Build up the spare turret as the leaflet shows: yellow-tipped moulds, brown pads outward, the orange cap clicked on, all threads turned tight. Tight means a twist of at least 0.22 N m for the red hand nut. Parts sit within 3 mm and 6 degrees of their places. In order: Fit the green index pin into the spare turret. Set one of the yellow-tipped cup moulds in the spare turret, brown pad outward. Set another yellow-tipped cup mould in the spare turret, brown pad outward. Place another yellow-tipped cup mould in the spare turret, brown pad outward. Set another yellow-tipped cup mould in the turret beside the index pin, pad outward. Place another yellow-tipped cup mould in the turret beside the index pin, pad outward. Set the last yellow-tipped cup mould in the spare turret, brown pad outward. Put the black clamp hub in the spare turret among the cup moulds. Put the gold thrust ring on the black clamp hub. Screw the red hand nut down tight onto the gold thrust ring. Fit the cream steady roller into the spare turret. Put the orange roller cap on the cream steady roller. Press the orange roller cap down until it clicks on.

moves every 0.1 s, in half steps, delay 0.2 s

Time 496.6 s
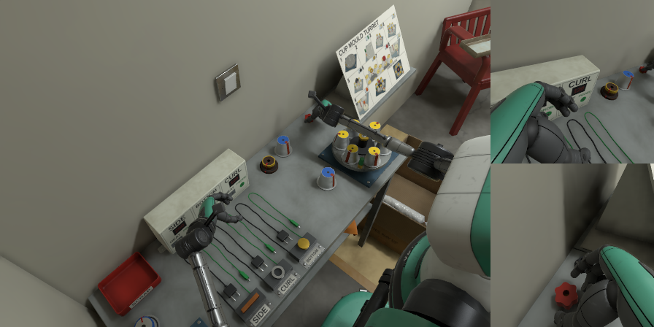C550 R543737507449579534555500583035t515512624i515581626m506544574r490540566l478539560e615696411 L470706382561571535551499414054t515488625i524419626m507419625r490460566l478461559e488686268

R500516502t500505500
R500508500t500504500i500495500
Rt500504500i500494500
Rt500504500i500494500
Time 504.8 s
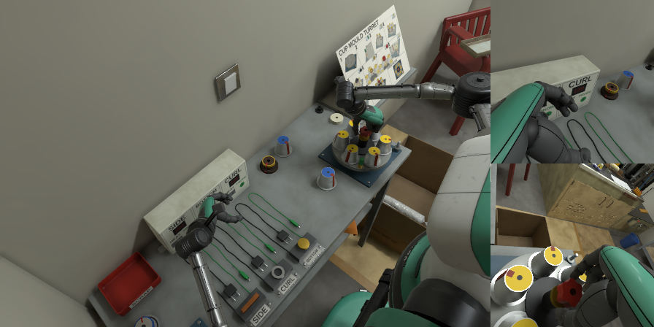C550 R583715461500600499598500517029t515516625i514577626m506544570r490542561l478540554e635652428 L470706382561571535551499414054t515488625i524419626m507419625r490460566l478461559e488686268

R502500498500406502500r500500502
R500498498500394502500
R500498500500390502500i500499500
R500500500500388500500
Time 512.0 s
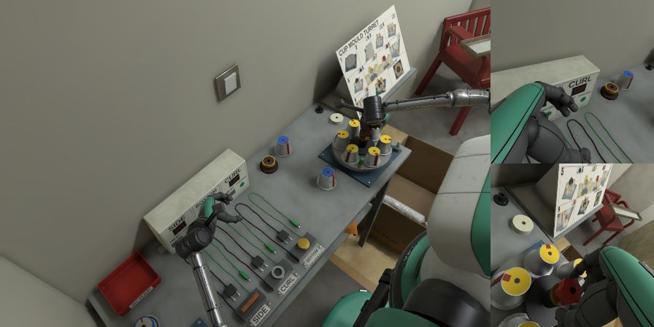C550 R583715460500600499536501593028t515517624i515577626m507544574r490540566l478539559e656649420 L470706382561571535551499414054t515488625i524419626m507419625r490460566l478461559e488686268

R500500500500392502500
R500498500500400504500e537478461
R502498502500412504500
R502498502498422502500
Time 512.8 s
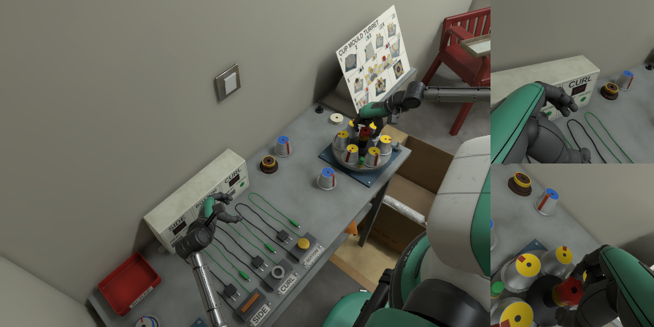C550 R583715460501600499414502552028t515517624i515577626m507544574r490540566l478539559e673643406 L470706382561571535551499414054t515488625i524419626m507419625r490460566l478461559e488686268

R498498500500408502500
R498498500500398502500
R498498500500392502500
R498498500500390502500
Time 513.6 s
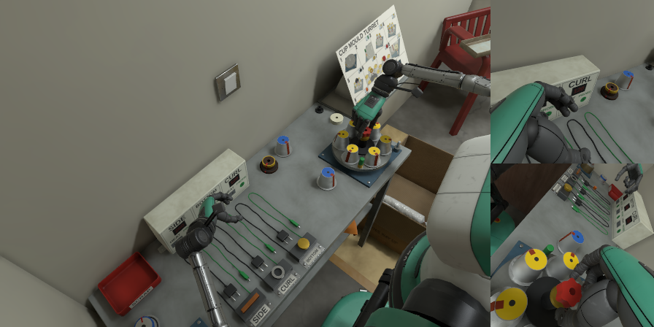C550 R583715460499600500432499427028t515517624i515577626m507544574r490540566l478539559e652650422 L470706382561571535551499414054t515488625i524419626m507419625r490460566l478461559e488686268

R502500498502408498500t500504500i500494500
R502500500500428498500t500499500i500497500
R500500500500460498500t499506499i500494499
R500500500502494498500t500512498i502488497m500500497r500501498l501501498
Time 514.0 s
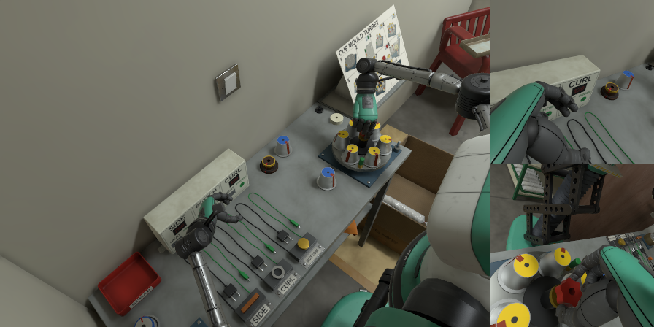C550 R583715460499600499500499400022t516520625i515571626m507544574r490540566l478539559e636652428 L470706382561571535551499414054t515488625i524419626m507419625r490460566l478461559e488686268

R502500500502532498500t500519496i502482495r500500497
R502500500500562498500m500500497r500500497l501501497
R502500500500586498500t501519495i502482495m500500497r500500497
R502500500500600500500m500500497r500500497l500500498
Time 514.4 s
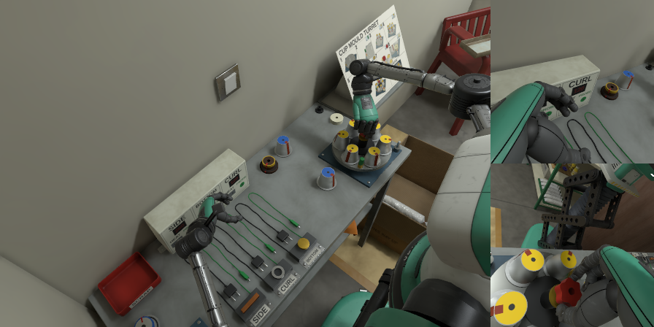C550 R583715460500600499508499400020t515521624i515570626m507544572r490540564l479539557e634653428 L470706382561571535551499414054t515488625i524419626m507419625r490460566l478461559e488685268

R500500500500604500500t503518496m500500497r500500497l500500498
R500500500500606500500t504518496m500500497r500500497l500500498
R502500500500606500500
R502500500500608500500m500500497r500501497l500501498
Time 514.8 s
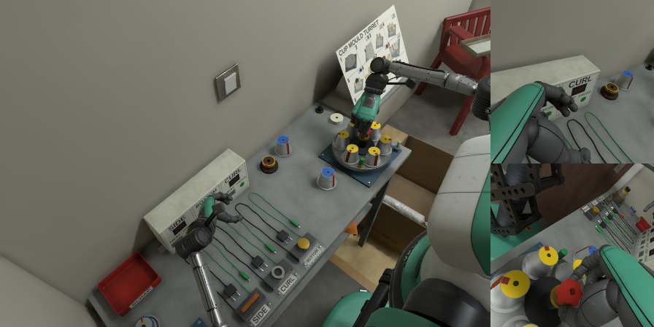C550 R583715460501600499444500417019t513522624i515569625m507544568r490540561l479540555e648651424 L470706382561571535551499414054t515488625i524419626m507419625r490460566l478461559e488685268

R502500498502608500500e576480446 Le500500498
R502502498502604500500
R502502498502594502500m500501498r500501499l500501499
R504502498500584500500
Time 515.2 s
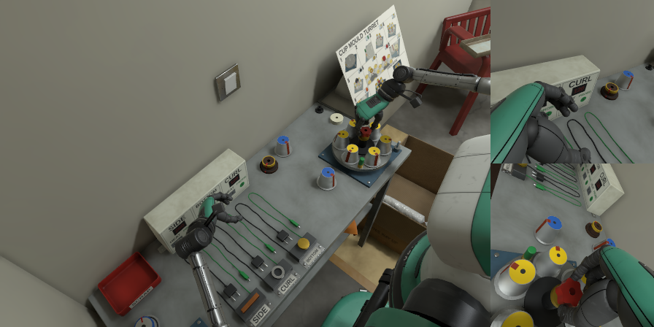C550 R583715460502600499402501480020t514522624i515570625m507544565r490541558l478541552e665647414 L470706382561571535551499414054t515488625i524419626m507419625r490460566l478461559e488685268

R502502498500578498500
R502502498500576498500r500501499
R502502498502574498500
R502502498502576498500
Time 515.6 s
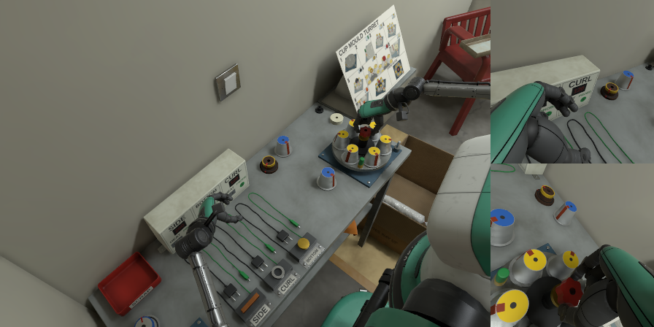C550 R583715460501600499409501542020t514522624i515570625m507545563r490541557l478542551e672643407 L470706382561571535551499414054t515488625i524419626m507419625r490460566l478461559e488685268

R502502498502584498500
R502502498502590498500
R500502498502598498500
R500500498500604498500
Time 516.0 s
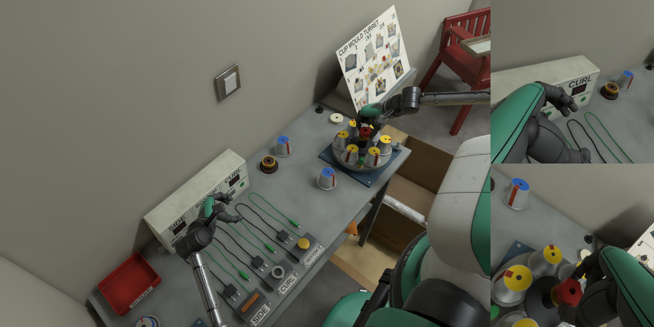C550 R583715460500600499445501584020t514523624i515570625m507545563r490542556l478542551e672642408 L470706382561571535551499414054t515488625i524419626m507419625r490460566l478461559e488685268

R500500498500606498500
R500500498500606498500
R500500498500608496500
R500500498500608496500e409524545
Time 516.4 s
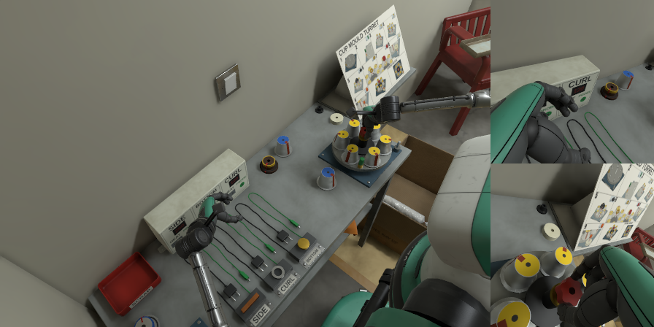C550 R583715460499600499515501599020t515523624i515570625m507545563r490542556l478542551e662647416 L470706382561571535551499414054t515488625i524419626m507419625r490460566l478461559e488685268

R500500500500606496500
R500498500500602496500t502511498i502488498
R500500498498588498500t500503500i500497500e441510518
R500500500498568498500t500499500i500501500e454490513
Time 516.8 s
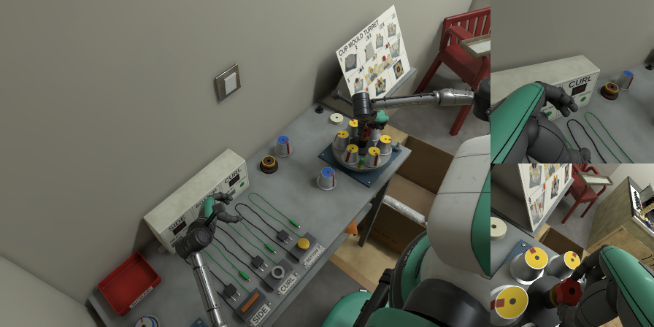C550 R583715460499600500579501561020t515522624i515570625m507545563r490542556l478542551e645653425 L470706382561571535551499414054t515488625i524419626m507419625r490460566l478461559e488685268

R500498500500536498500t500499500i499501500
Rt501498500i500502500
Rt501498500i500502500
Rt500496500i500505500m500499503r500499502l500499501
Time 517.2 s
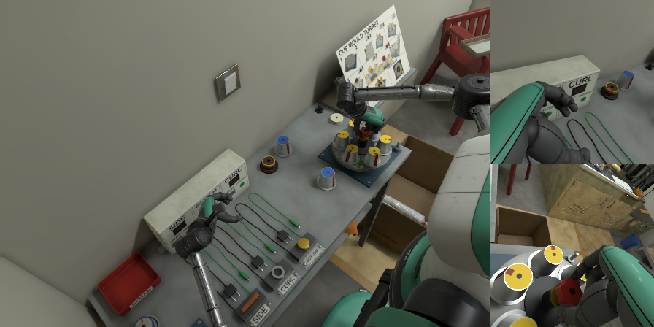C550 R583715460500600499599500516023t514521625i514572626m507545563r490542556l478542551e635653428 L470706382561571535551499414054t515488625i524419626m507419625r490460566l478461559e488685268

Rt500497500m500500506r500497503l500499504
Ri500503500m500500506r500499506l500499503
Rm499500506r500499504l501499506
R500500500500498500500m499499505r500500503l501499504
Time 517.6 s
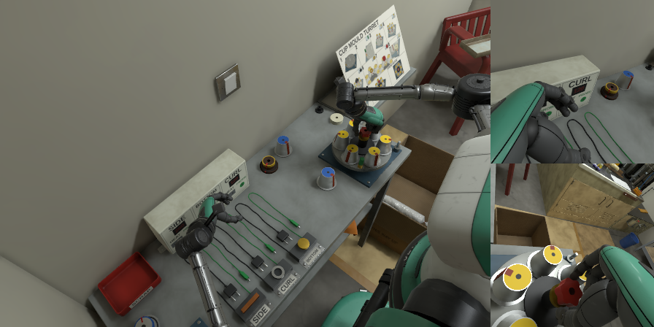C550 R583715460500600500599500516028t515517625i514577626m507544567r490540559l478540554e635653428 L470706382561571535551499414054t515488625i524419626m507419625r490460566l478461559e488685268

R500500500500486502500m500499504r500500502l501499504
R502500500500468502500m500500502r500500502
R502500498500442502500m500500502r500500502
R502500498500418500500r500500502
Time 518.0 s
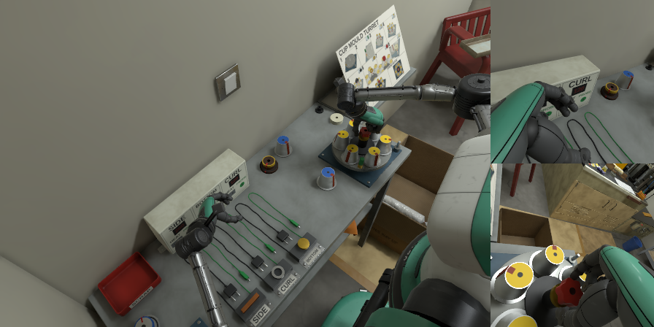C550 R583715460500600500597500523028t515517625i514577626m506543573r490540563l479539559e636653428 L470706382561571535551499414054t515488625i524419626m507419625r490460566l478461559e488685268

R500500498500402500500
R500500500500394502500
R500500500502392502500r500500501
R502500500502390502500
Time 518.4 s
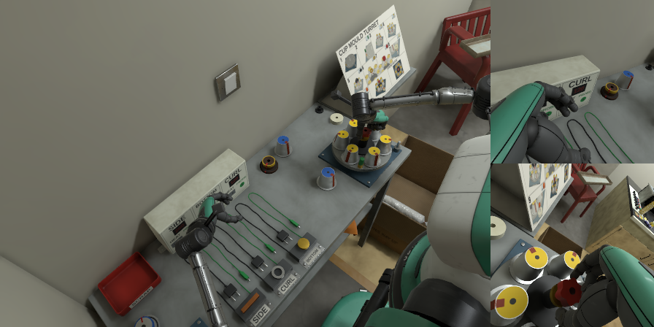C550 R583715460500600499567501574028t515517625i514577626m506543574r490540565l479539559e646651425 L470706382561571535551499414054t515488625i524419626m507419625r490460566l478461559e488685268

R502500498500390502500
R500498498500392502500e578486442
R500500500500394502500
R500500500500396502500
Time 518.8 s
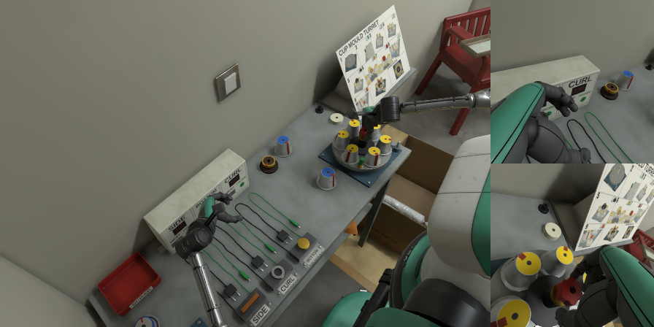C550 R583715460500600499494501600028t515517625i514577626m506543574r490540566l479539559e664647415 L470706382561571535551499414054t515488625i524419626m507419625r490460566l478461559e488685268

R500498502500408502500e525476473
R500498502500420504500
R500498502500426504500
R500498502500428504500
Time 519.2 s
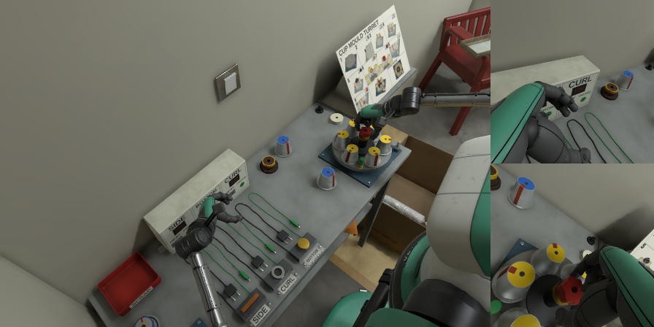C550 R583715460501600499430501572028t515517625i514577626m506543574r490540566l479539559e673644407 L470706382561571535551499414054t515488625i524419626m507419625r490460566l478461559e488686268

R500498502500428502500
R500500502500424502500
R498498500500412502500
R498498500500402502500
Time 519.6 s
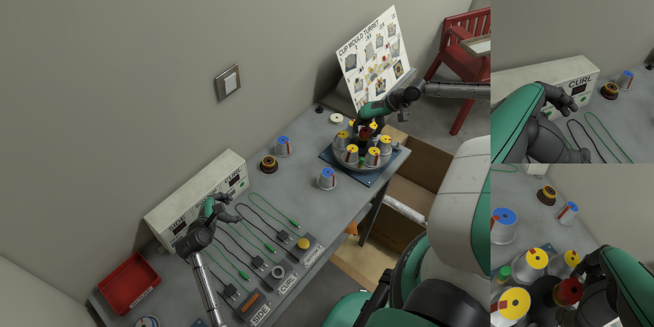C550 R584715460500600499404500528028t515517625i514577626m506543574r490540566l479539559e672644407 L470706382561571535551499414054t515488625i524419626m507419625r490460566l478461559e488686268

R498498500500394502500
R498498500502390502500
R500498500502390502500
R500500500502390500500t500503500i500496500
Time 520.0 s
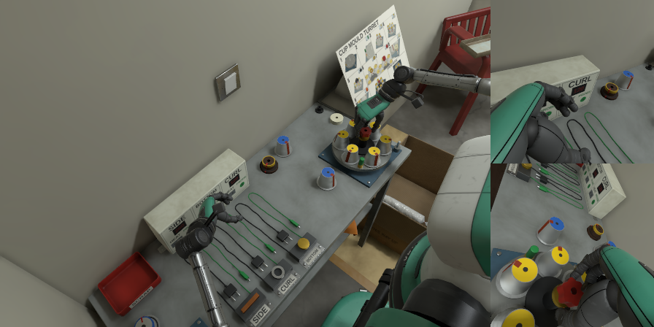C550 R583715460499600499409499458028t515517625i514577626m506543574r490540566l479539559e663648416 L470706382561571535551499414054t515488625i524419626m507419625r490460566l478461559e488686268

R500500500502390498500t500505500i500493500e407514541
R500500500502392498500t500505500
R500500500502404498500t500505500i500493500
R502502500500420498500t500499500i500493500
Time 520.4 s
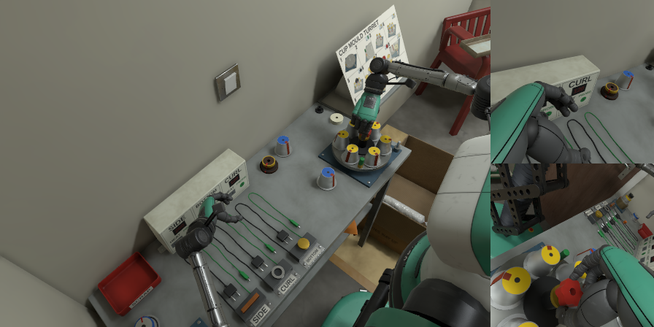C550 R583715460498600500466499406023t515520625i515573626m506543574r490540566l479539559e646652425 L470706382561571535551499414054t515488625i524419626m507419625r490460566l478461559e488686268

R502500500500452498500t500506499i501492498m500500499
R502500500502484498500t500513497i502487496m500500497r500500497l500500498
R502500500502522498500t501519495i503482494
R502500500500552498500t501518496i503483495m500500497r500500497l501500497
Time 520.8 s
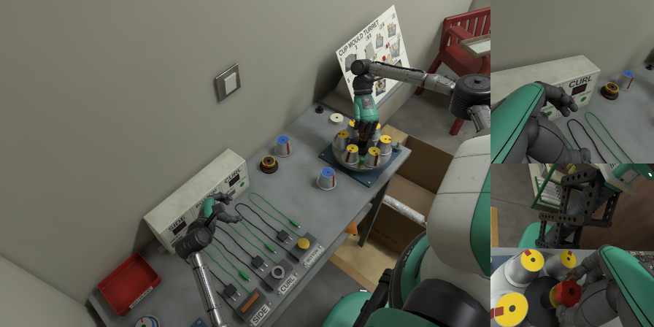C550 R583715460499600498512499401021t515521625i515570626m506543574r490540566l479539559e634653428 L470706382561571535551499414054t515488625i524419626m507419625r490460566l478461559e488685268

R502498500500578498500t502518496i503482495m500500497r500500497
R502498500500596498500m500500497l501501497
R502500500500604500500m500500497r500500497
R502500500498606500500
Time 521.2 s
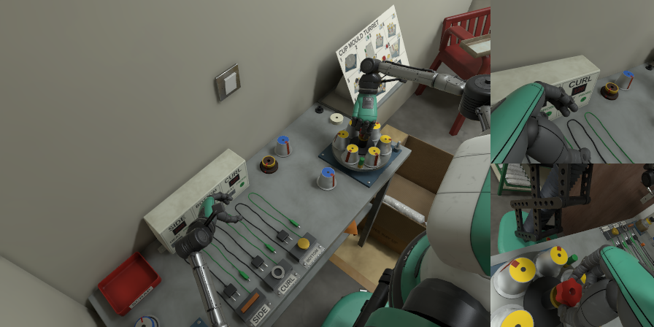C550 R583715460500600500471500404019t513522624i516569625m506543570r491540562l479539556e640653427 L470706382561571535551499414054t515488625i524419626m507419625r490460566l478461559e488685268

R502500500498608500500t504518496m500500497r500500497l500500498
R502500500500608500500
R504500498500608500500t505518496m500500497r499501498l500500498e580476445
R504500498500606500500
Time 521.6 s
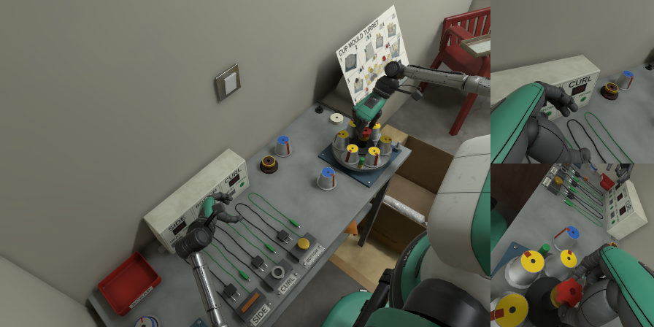C550 R583715460500600499413500450019t513522624i516569625m506543567r491540559l479540553e657649420 L470706382561571535551499414054t515488625i524419626m507419625r490460566l478461559e488685268

R502500498500596502500
R504500498500584500500m500501498r500501499l500501499e535484467
R504502496500578500500
R502502496500576500500
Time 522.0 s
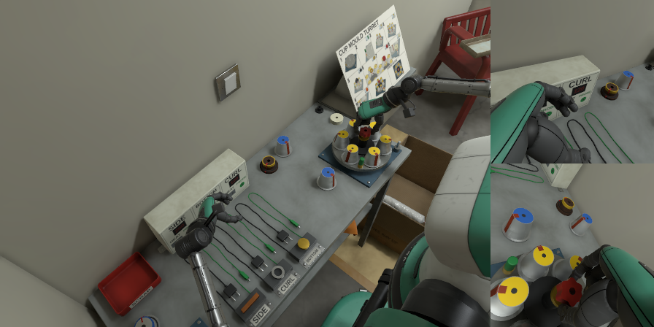C550 R583715461500600499402500519019t514523624i516570625m506543564r490540558l479540552e670645410 L470706382561571535551499414054t515488625i524419626m507419625r490460566l478461559e488686268

R502502496500574500500t504516496i501481495m500501500r500501499l500501499
R502502496500576500500
R502502496500584498500
R500500498500590498500i503481495r499502499
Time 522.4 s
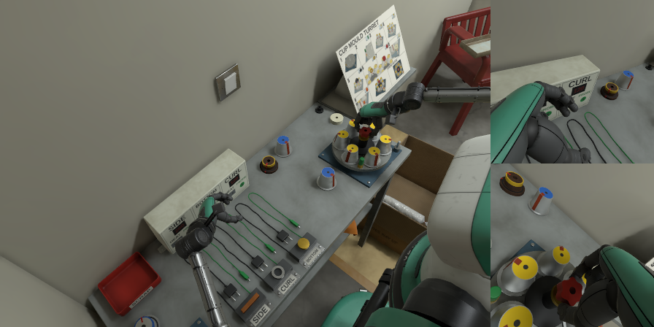C550 R583715460500600499425500567019t515523624i514570625m506545563r490542556l478542551e673642406 L470706382561571535551499414054t515488625i524419626m507419625r490460566l478461559e488685268

R500500498500598500500
R500500498500604500500
R500500498500606498500
R498500498500606498500t500516496
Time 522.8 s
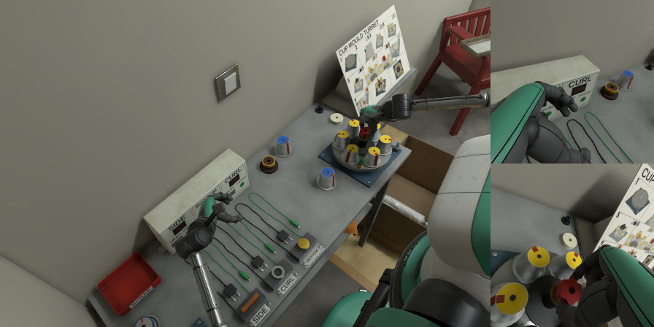C550 R584715460499600499482501598019t517523624i514570625m506545563r490543555l478542551e669644410 L471706382561571535551499414054t515488625i524419626m507419625r490460566l478461559e488685268

R498500498500606498500
R500498498498606498500
R500498500498606498500e415522537
R500498500498606498500t500513497i502485496
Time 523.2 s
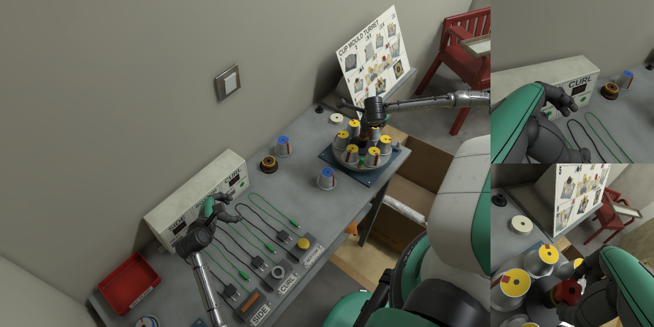C550 R583716460499600499555501584020t516523624i514570625m506545563r490543555l478542551e655651421 L470706382561571535551499414054t515488625i524419626m507419625r490460566l478461559e488685268

R498498498500592498500t501505499i501495499
R500498498500574498500t501500500i500501500e450494516
R500498500500546498500t501499500i500502500
Rt501499500i500502500
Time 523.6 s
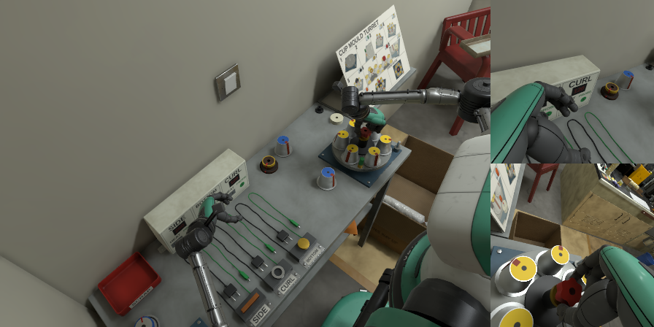C550 R583716460499600500596501528021t516522624i515570625m506545563r490543555l478542551e639655427 L470706382561571535551499414054t515488625i524419626m507419625r490460566l478461559e488685268

Rt501498500i500502500
Rt500496500i500505500m500500501r500499501l500500501
Rm500499505r500498504l500498504
Rt499498500m500500506l500499503
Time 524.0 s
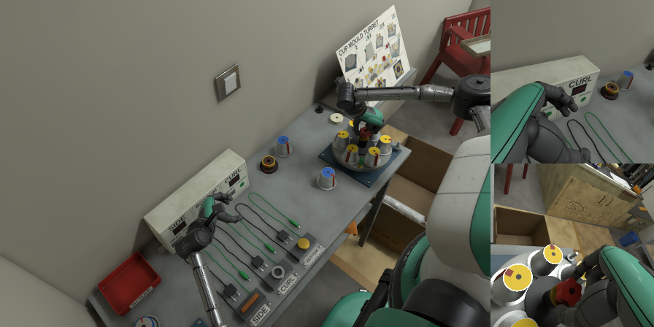C550 R583715460500600500599500515025t516520624i515573625m506545563r490543555l478542551e635653428 L470706382561571535551499414054t515488625i524419626m507419625r490460566l478461559e488686268

Rm500500506r500498506l500499504
R500500498500488502500m500500506r500500504
R500498498498472502500m500499505r500500503l501498504
R500498500500444500500r500500502
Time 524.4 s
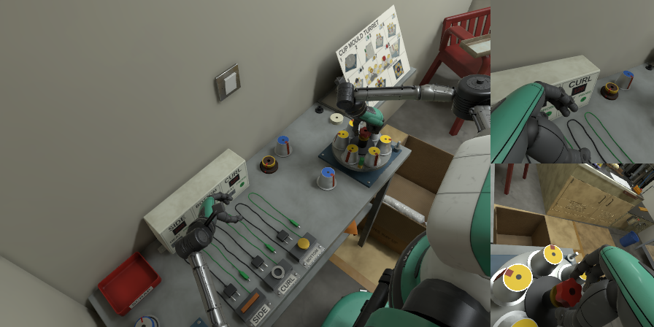C550 R583716460500600500599500516029t516517624i514577625m506545570r490541561l478540555e635653428 L470706382561571535551499414054t515488625i524419626m507419625r490460566l478461559e488686268

R500500500500420500500r500500502l501499503
R502500498500402502500r500500502
R502500498502392502500r500500502
R502500500502386502500
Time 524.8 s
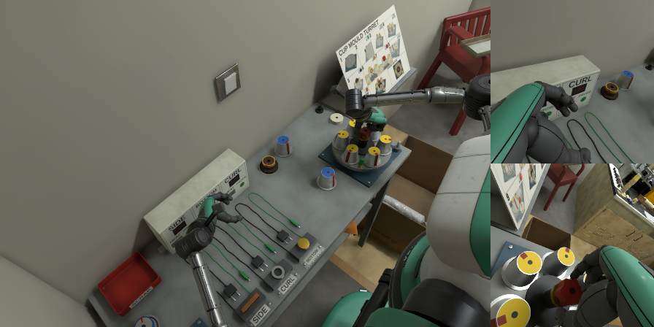C550 R583716460499600499582501557029t516517624i514577625m506544574r490541564l478539559e642652426 L470706382561571535551499414054t515488625i524419626m507419625r490460566l478461559e488686268

R500500500502386502500
R500498500502386502500
R500498498500388502500e578480442
R500498500500392502500
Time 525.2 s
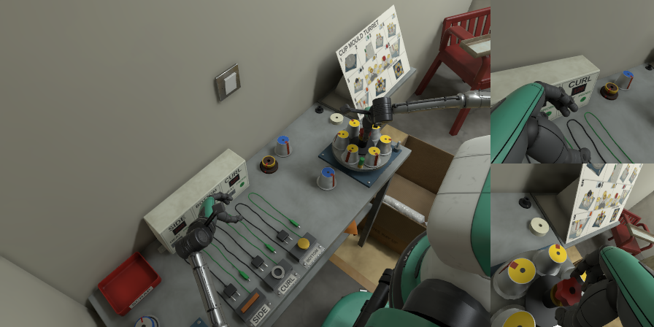C550 R583716460500600499514501599029t516517624i514577625m506544574r490541566l478539559e660649418 L470706382561571535551499414054t515488625i524419626m507419625r490460566l478461559e488686268

R500500500500398504500
R500502500500408504500e521474475
R500498502500418504500
R500498502500424502500
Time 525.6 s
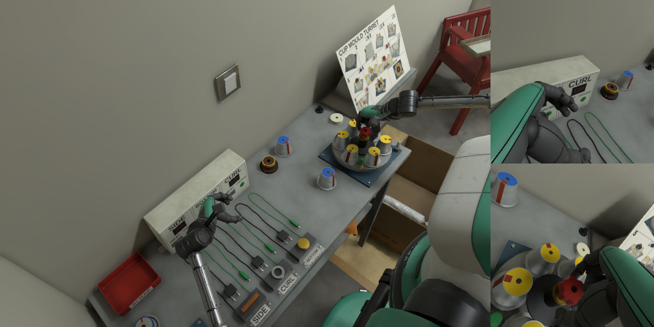C550 R583716460500600499441501581029t516517624i514577625m506544574r490541566l478539559e672645408 L470706382561571535551499414054t515488625i524419626m507419625r490460566l478461559e488685268

R500496504500426502500
R500498502500426502500
R498498502500424504500
R498498500500416504500
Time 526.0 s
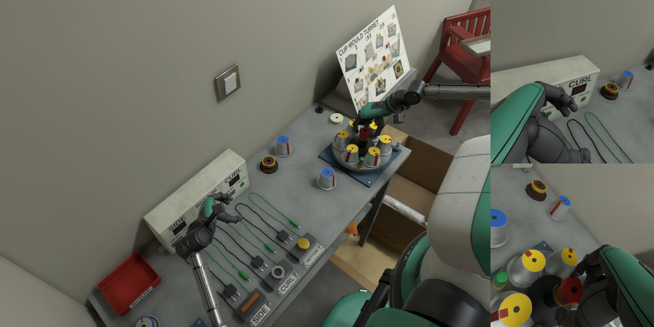C550 R584715460500600499408501538029t516517624i514577625m506544574r490541566l478539559e673642407 L470706382561571535551499414054t515488625i524419626m507419625r490460566l478461559e488685268

R498498500500400502500
R498498500502390502500
R498498500502386502500
R500498500502384502500
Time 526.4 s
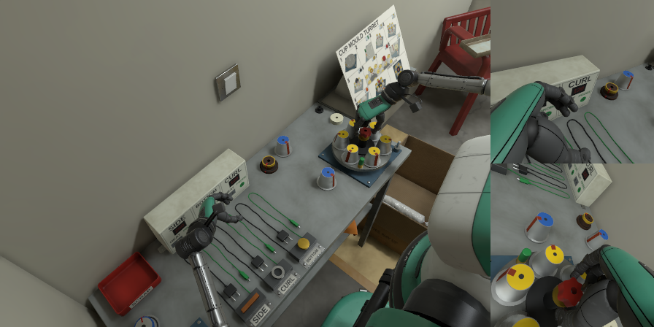C550 R584715460500600499403499475029t516517624i514577625m506544574r490541566l478539559e666646413 L471706382561571535551499414054t515488625i524419626m507419625r490460566l478461559e488685268

R500500500500384500500
R500500500502386498500t499505500i500495500e403516541
R500500500502386498500
R500498500502394498500i501495500
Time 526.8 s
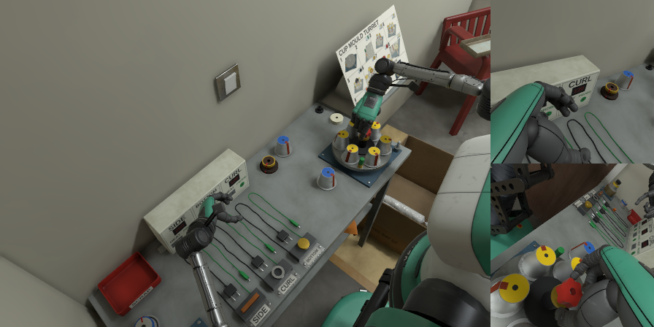C550 R583716460498600499453498412029t516517624i514577625m506544574r490541566l478539559e649651424 L470706382561571535551499414054t515488625i524419626m507419625r490460566l478461559e488685268

R500500500502410498500t500504500i500495500
R500500500502438498500t500499500i500495500
R502500500502470498500i500495500
R502500500500506498500t500506499i501494499
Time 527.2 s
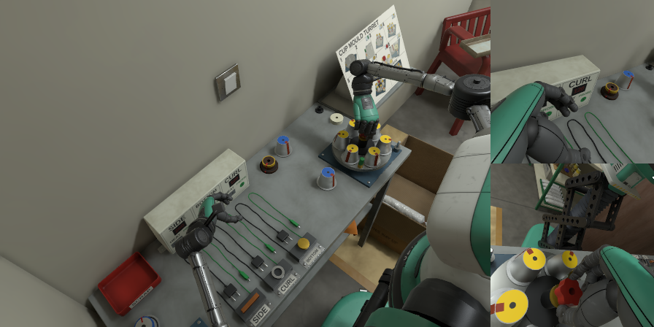C550 R583715460498600499521499402022t515521624i515572626m506544574r490541566l478539559e634653428 L470706382561571535551499414054t515488625i524419626m507419625r490460566l478461559e488685268

R502500500500542498500t501513498i502488497m500500497r500500497l501501498
R502502500500572498500t501519496i502483495e538492493
R502502500500592500500t503517496m500500497r500500497l501500497
R502500500500604500500t504518496i502483495m500500497r500500497l501500498
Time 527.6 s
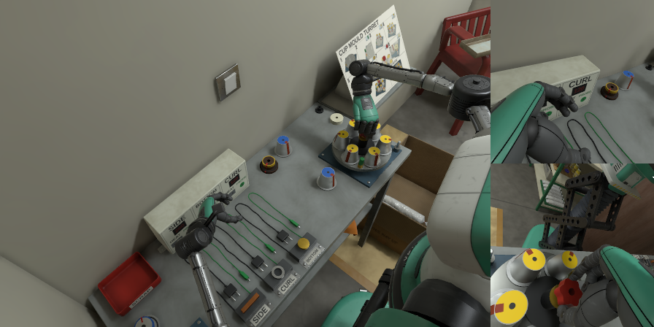C550 R583715460500600499509499400020t514521624i515569625m506544572r490541564l479539558e633654428 L470706382561571535551499414054t515488625i524419626m507419625r490460566l478461559e488685268

R502500500498610500500m500500497l500500498
R502500500498610500500m500500497r500500497l500500498
R502500500498610500500
R502500498500612500500i502484496m500500497r500501497l500501498
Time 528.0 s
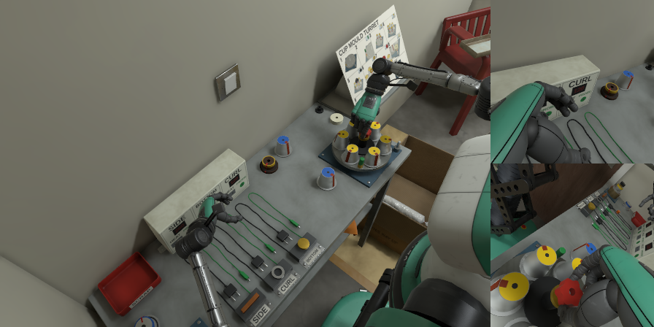C550 R583715460500600499439499421019t514522624i515569625m506544568r490541561l479540555e647651424 L470706382561571535551499414054t515488625i524419626m507419625r490460566l478461559e488685268

R502502498500612500500e580474445
R502502498498604500500m500500497r500501497l500501498
R502502498498592500500
R502502498500584500500e537484465
